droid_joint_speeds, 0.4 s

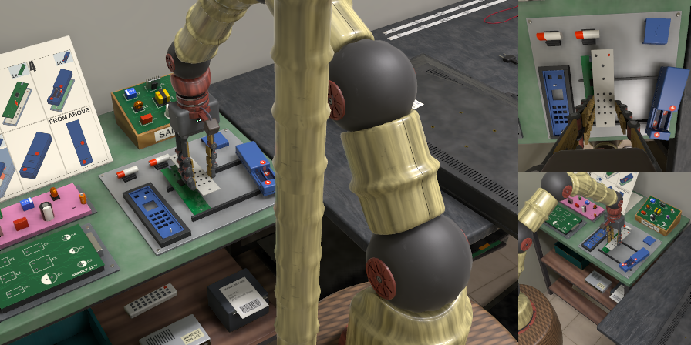R joints -11 33 24 81 0 42 -1, 665 118 61, 0 0 -100, 20 -98 0, 41. Torso joints 302. Base. Camera -466 390 965, 74 -27 -62, -35 -94 -2

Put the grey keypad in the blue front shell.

[-0.33, -0.13, 0.07, 0.16, 0.00, -0.10, 0.33, 0.71, 0.000, 0.000, 0.000, 0.000]
